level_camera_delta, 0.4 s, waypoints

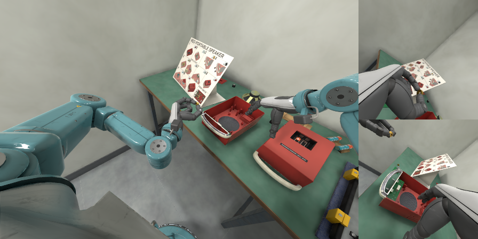R 298 332 301, 0 100 0, -31 0 95, 96, tips 15 -12 123, 21 106 124, 4 106 125. L 70 279 343, 88 0 47, 47 -1 -88, 3, tips 18 -34 106, 19 -59 107, 6 -44 66. Base. Head 29 46. Camera 479, 0 72 69, 100 0 0

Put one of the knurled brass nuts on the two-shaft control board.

R501500500500500500500 L501500500500500500498t500499499i500503499m500501501 B488510540
